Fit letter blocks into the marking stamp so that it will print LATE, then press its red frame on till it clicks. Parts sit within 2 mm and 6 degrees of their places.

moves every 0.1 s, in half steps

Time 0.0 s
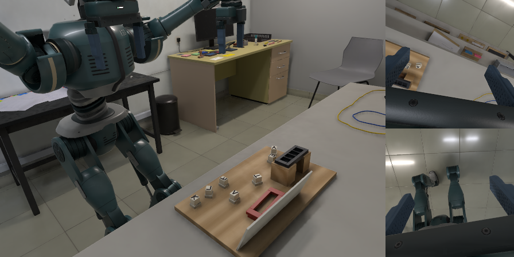C526 R455526411500600500442500419110e385483384 L527536481500600501559499581110e514494554

hold
B502498500
B506493500
B513487500
B520480500
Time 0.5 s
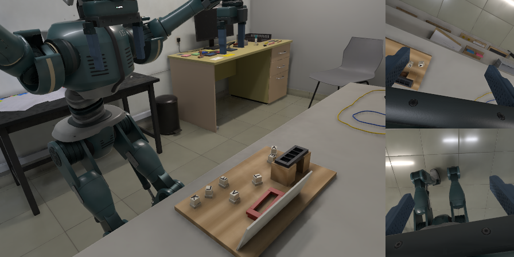C526 R455526407500600500442500419110e385483381 L527536476500600501559500581110e514494550

B525474500
B529469500
B532466500
B534465500
B534465500
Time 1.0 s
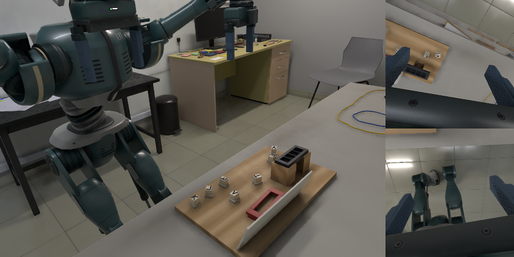C526 R459526383500600500442500419110e388483359 L531536453500600501559499581110e517494528

B533466500
B530468500
B527472500
B522477500
B516483500
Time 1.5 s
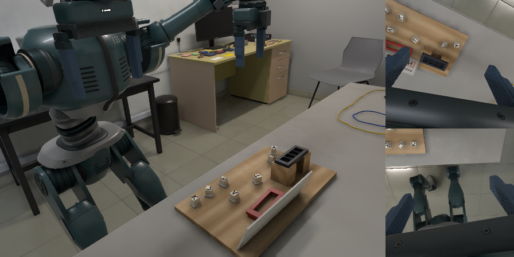C526 R461526362500600500442500419110e392483337 L534536432500600501559499581110e520494506

B509490500
hold
hold
L500506498500488500460 B500500500
L499514488500472500500
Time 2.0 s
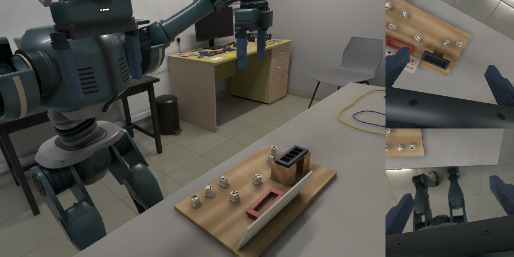C526 R462526361500600500442500419110e392483333 L534536430500600501556499583110e521494503

L500528474500450500500
L500538466500430500500
L500544460500416500500e502494466
L499546456500408500500e500490462
L499546452498406500500e499492458
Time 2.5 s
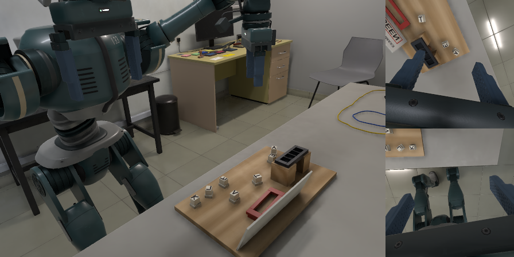C526 R462526360500600500442500419110e392483333 L533547420500600501487499599070e521493495

L499546452498406500500
L499548454500406500500
L499548454500406500500
L499546456498406500500e497498452
L499544458498406500500e493496454
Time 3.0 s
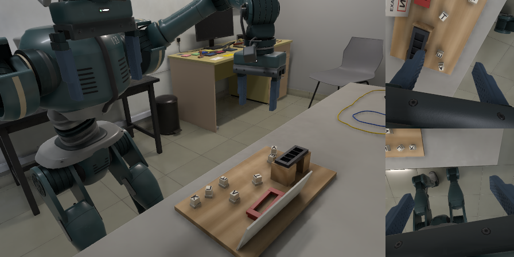C526 R462526360500600500442500419110e392483333 L533560408500600500417500556070e521493482

L500544462500406500500e493500454
L500546466500408500500e495504456
L500544470500410500500e500512464
L499540476498416500500e504520474
L499532484498434500500e505518484
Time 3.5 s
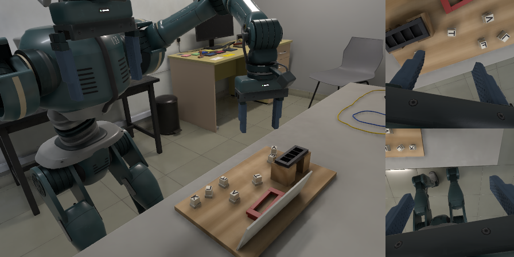C526 R462526360500600500442500419110e392483333 L533571400500600500402500479070e521495472

L501526490500456500500
L502526494500478500500
L500528496
L500518498
hold
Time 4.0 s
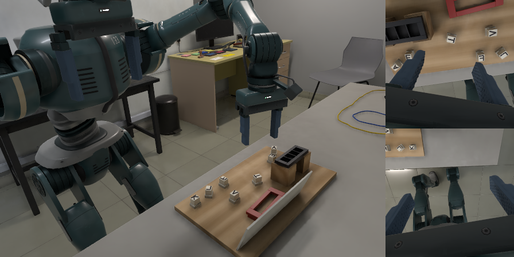C526 R462526360500600500442500419110e392483333 L533577399500600500406500466070e521498469

hold
hold
L498516498500500500465
L498538498e510524495
L498568498e515544491
L498584498e515552487
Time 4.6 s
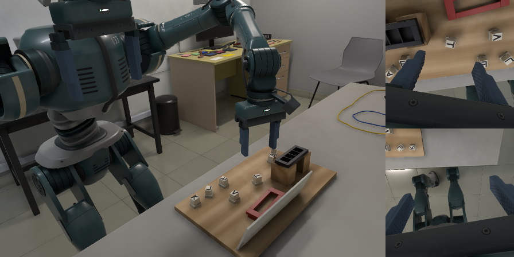C526 R462526360500600500442500419110e392483333 L533587398500600500406500466065e523502468

L498576498
L498552498
L500526498
L500508500
hold
hold
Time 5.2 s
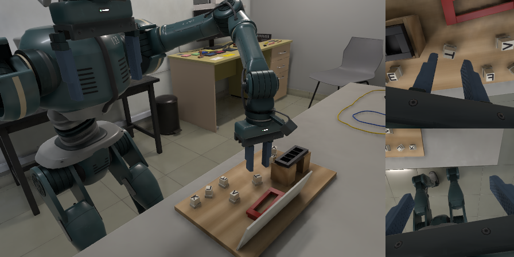C526 R462526360500600500442500419110e392483333 L532596398500600500406500466035e524509466

L500510500
L500524500
L500536500500498500500e506528494
L502538500e508536500
L500534500e506530500
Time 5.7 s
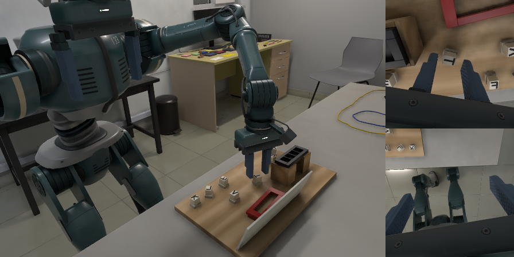C526 R462526360500600500442500419110e392483333 L533603398500600500406500465035e525514465

L500524502e504520498
L500512500
hold
hold
L500500500500500500465
hold
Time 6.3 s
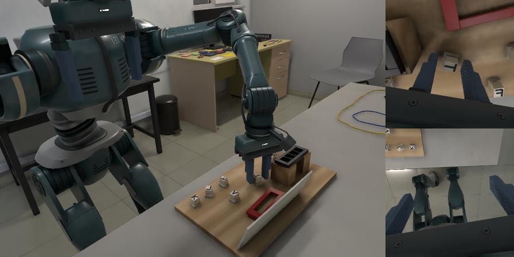C526 R462526360500600500442500419110e392483333 L533606398500600500406500465035e526517465

hold
hold
hold
hold
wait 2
L500486500
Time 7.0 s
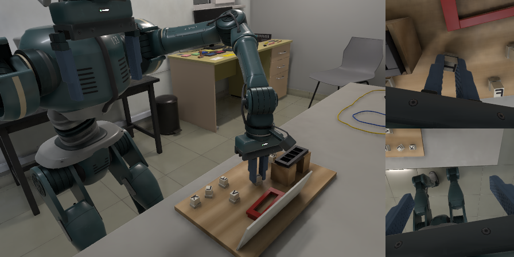C526 R462526360500600500442500419110e392483333 L533606398500600500406500465017e526517465

L500470500
L502448500500496500500
L504434504502488500500
L516434507502462500500
L531446512500436500500
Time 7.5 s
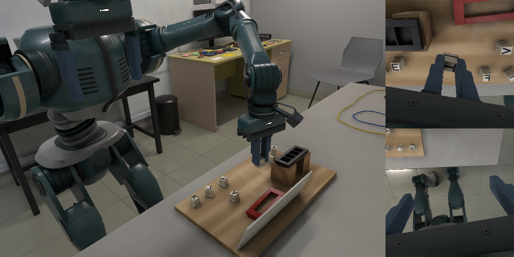C526 R461526360500600500442500419110e392483333 L535591399500600500415500448017e525510468

L539462516500420500500
L541472518500414502500e497480510
L541480518500414502500e498488508
L541484518500414500500e505504514
L541490518502414500500
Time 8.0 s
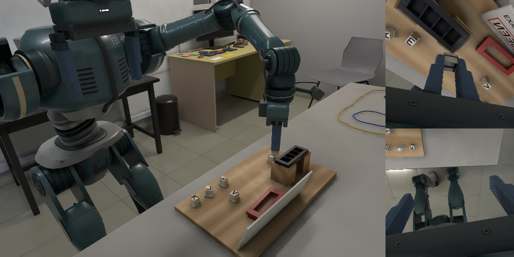C526 R462526360500600500442500419110e392483333 L546585404500600500476500403017e525506472

L541492518502412500500
L539494516500414500500e504508508
L539496516500414500500e505510510
L539504518500416500500
L537506516500424500500
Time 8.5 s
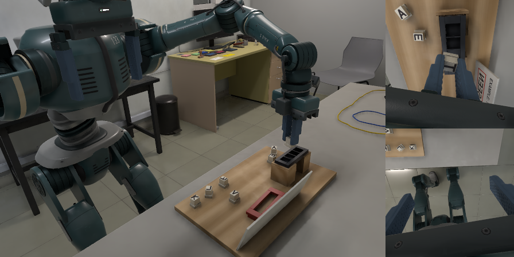C526 R462526360500600500442500419110e392483333 L555584407500600500544500410017e526508473

L525510511500446500500e504514502
L514512505500468500500e506522504
L506508502500484500500
L502502500
hold
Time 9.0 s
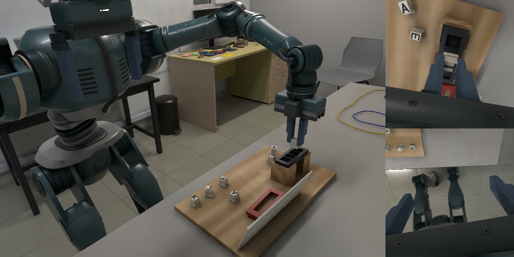C526 R462526360500600500442500419110e392483333 L559586409500600500568500427017e527511474

hold
L500508500500502500500
L500514498
L500518498
L500518498
L500518500
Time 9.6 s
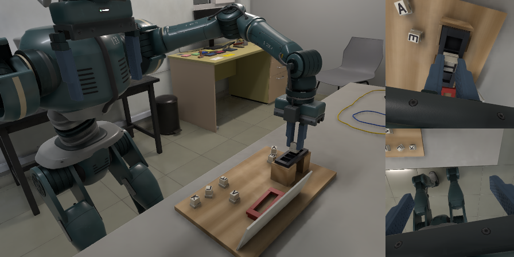C526 R462526360500600500442500419110e392483333 L559590409500600500567500426017e527513473

L500516500
L500516500
L500514500
L500508500
hold
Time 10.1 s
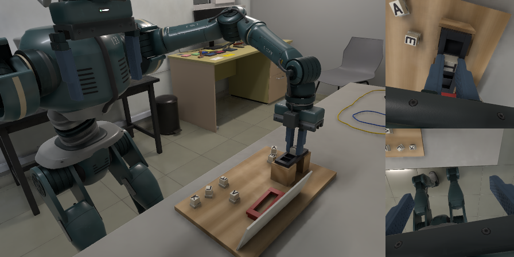C526 R462526360500600500442500419110e392483333 L559593409500600500567500426017e528515473

hold
L500502500500500500517
hold
hold
hold
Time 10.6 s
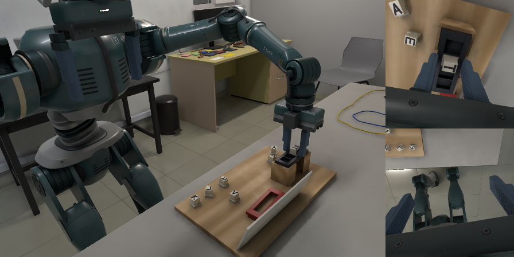C526 R462526360500600500442500419110e392483333 L559593409500600500567500426034e528515473

L500492500
L500480500
L498468506500510500500
L495458518500526500500
L490466537500546500500
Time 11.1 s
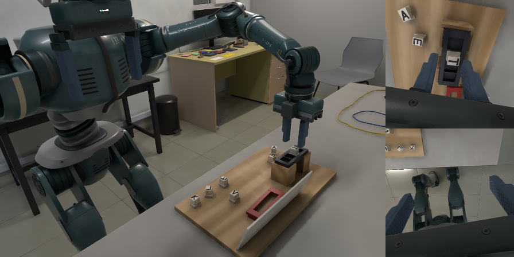C526 R462526360500600500442500419110e392483333 L558587410500600500561500421034e527512476

L487486555500568500500
L484510565500582500500
L482524569500586500500
L482532565500582500500
L485538557500574500500
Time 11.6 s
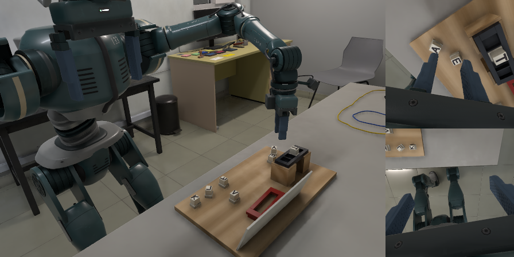C526 R462526360500600500442500419110e392483333 L554590428500600500489500401034e528512494

L489538543502558500500e498512538
L494532528502536500500e499508520
L497518512500518500500e500506508
L498508504e500504504
Le500500500
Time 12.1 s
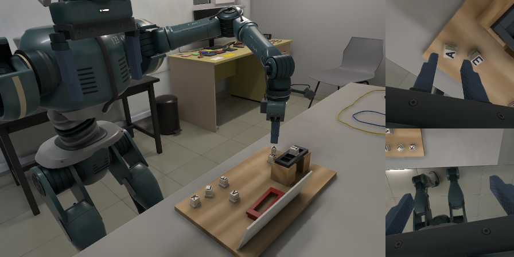C526 R462526360500600500442500419110e392483333 L553596433500600500466500406034e528515499

hold
hold
L500512500
L500524500500498498500
L500536500
L500540500500498500500
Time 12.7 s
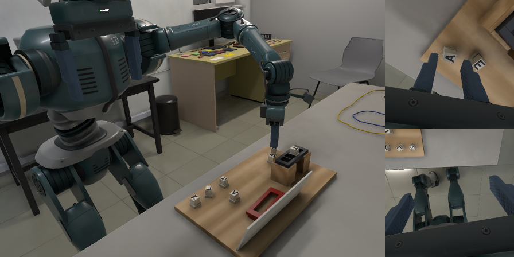C526 R462526360500600500442500419110e392483333 L552600433500600500467500406034e529517498

L500536500
L500526500
L500512500
L500504500
hold
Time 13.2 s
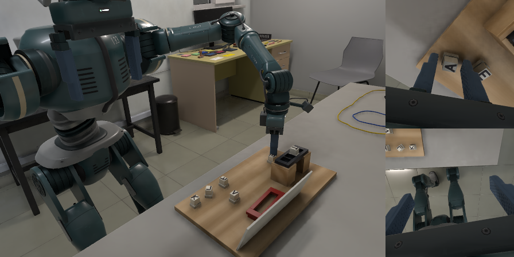C526 R462526360500600500442500419110e392483333 L553606433500600500467500405034e529519497

L500500500500500500466
hold
hold
hold
hold
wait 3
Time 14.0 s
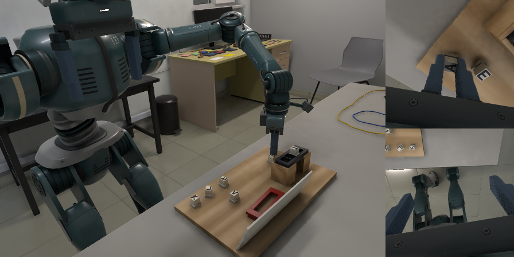C526 R462526360500600500442500419110e392483333 L552606433500600500467500405017e529519497

L500488500
L500472498500504500500
L499454490500520500500
L501444482500538500500
L502442470500560500500
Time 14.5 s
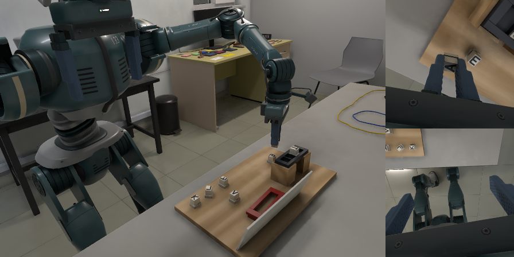C526 R462526360500600500442500419110e392483333 L553596430500600500450500413017e529516498

L504452464500576500500e500482470
L504462460500584500500
L504470462500586500500
L502474462500586500500
L504478460500586498500
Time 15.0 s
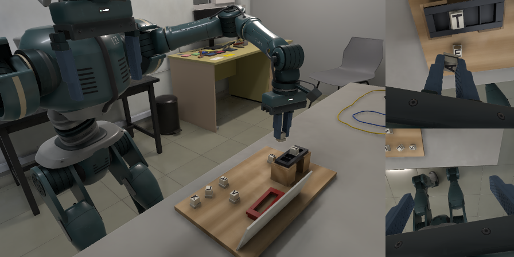C526 R462526360500600500442500419110e392483333 L554587420500600500404500472017e529514490

L504482460500586498500
L504484460500586500500
L504488460500586500500
L504492460498584500500e498502460
L504498462498580498500
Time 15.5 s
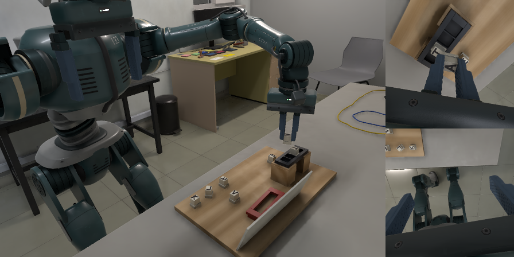C526 R462526360500600500442500419110e392483333 L555584409500600500412500547017e529515480

L504506468500574498500
L503514478500554500500
L501516486500530500500
L500512494
hold
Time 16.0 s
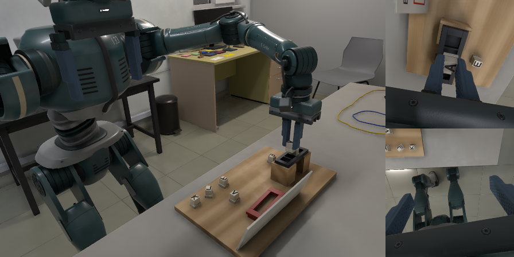C526 R462526360500600500442500419110e392483333 L555586405500600500432500573017e528518474

L500500500500500500500
hold
L500500500
L500506500
L500512500
L502516500
L502516500
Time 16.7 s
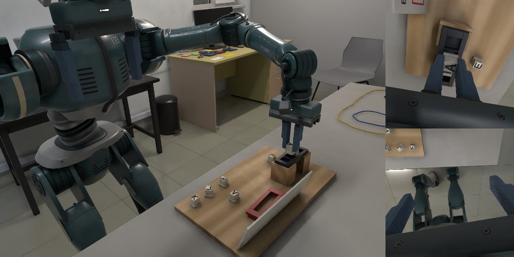C526 R462526360500600500442500419110e392483333 L555588405500600500432500573017e528519474

L500516500
L500516500
L500516500
L500514500
L500508500
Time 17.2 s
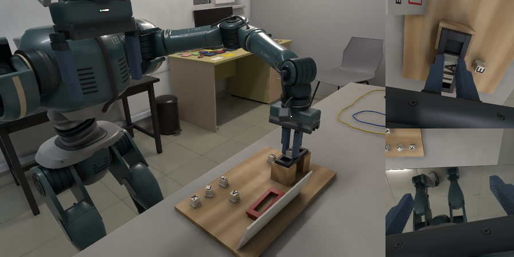C526 R462526360500600500442500419110e392483333 L555593405500600500432500573017e529521473

hold
hold
L500500500500500500517
hold
hold
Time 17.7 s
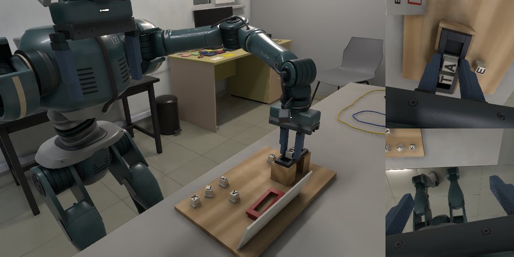C526 R462526360500600500442500419110e392483333 L555593405500600500432500573032e529521473

hold
L500498500
L500488500
L500476502
L495464512500502500500
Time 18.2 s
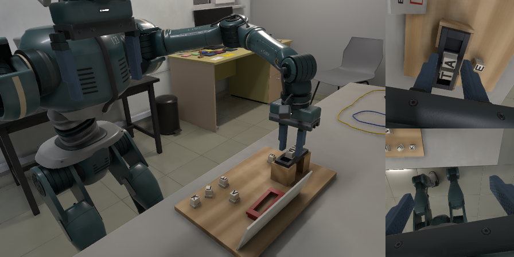C526 R462526360500600500442500419110e392483333 L555590405500600500432500573034e529520474

L490460527500504500500
L479476551500508500500
L472502570500510500500
L474532566500508500500
L481550549500506500500e501510548
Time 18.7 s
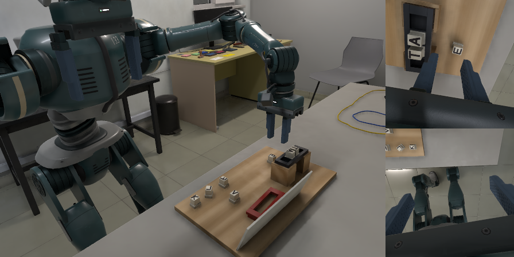C526 R462526360500600500442500419110e392483333 L549589419500600499437501578034e530517489

L488550529
L495534512
L498518502
hold
hold
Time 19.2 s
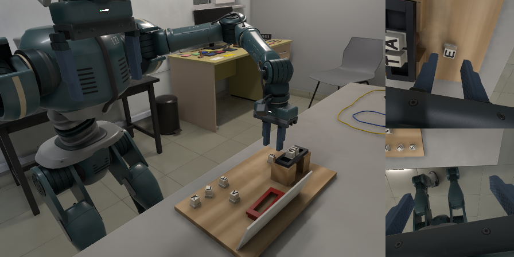C526 R462526360500600500442500419110e392483333 L548596422500600500438500578034e530520492

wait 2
L500510500500502500500
L500524498
L502538498
L502542500
L500536500
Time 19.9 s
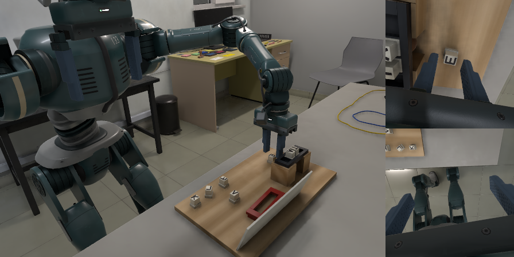C526 R462526360500600500442500419110e392483333 L548603421500600500439500579034e530523490

L500524500
L500512500
hold
hold
L500500500500500500466
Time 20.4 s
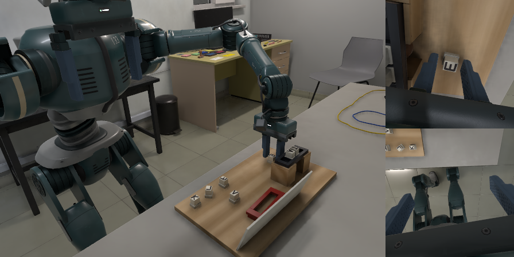C526 R462526360500600500442500419110e392483333 L548606421500600500439500579034e530524490

hold
hold
hold
hold
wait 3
L500488500
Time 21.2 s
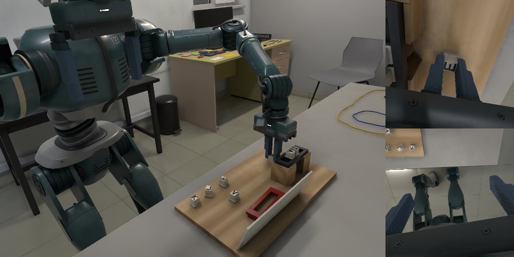C526 R462526360500600500442500419110e392483333 L548606421500600500439500579017e530524490

L500470500500498500500
L504450498500478500500
L506438496500454502500
L510442493500432502500
L514454493500418500500e497472490
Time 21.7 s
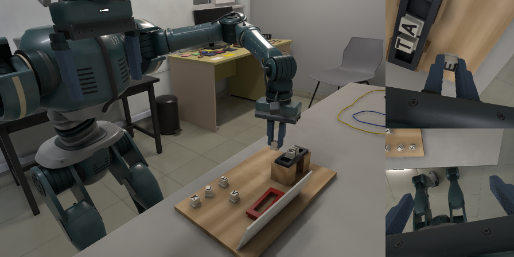C526 R462526360500600500442500419110e392483333 L550593420500600500414500551017e530519491

L513466491500412500500e497476488
L513474491500410500500e497482488
L513480491500410502500e497486488
L513480491500410502500
L515482491500410500500
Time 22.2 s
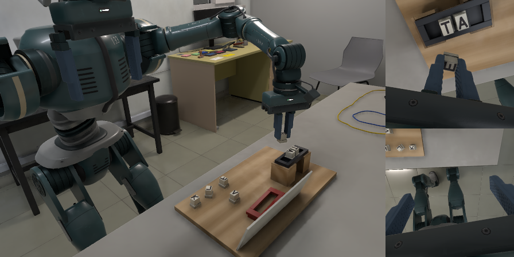C526 R462526360500600500442500419110e392483333 L554586418500600500404499472017e529514488

L513486491500410500500
L513488491500410500500
L513490491500410500500
L513492489500410500500
L515492489500410500500e497488478
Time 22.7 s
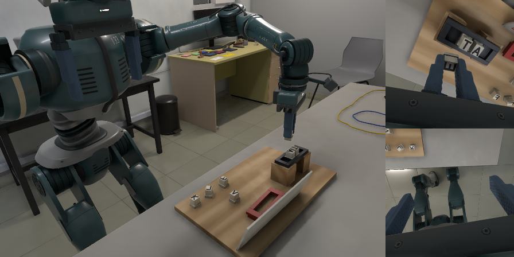C526 R462526360500600500442500419110e392483333 L557583416500600500454500411017e529513484

L515494491500408502500
L513496491500408502500
L514500493500410500500
L513502491500410500500
L513506491500412500500
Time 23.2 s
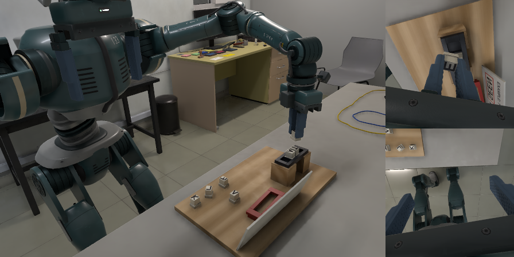C526 R462526360500600500442500419110e392483333 L561583413500600500535500406017e528511479

L511512491500418500500
L510518493500440500500
L506518496500464500500
L502512500500484500500
L500504500
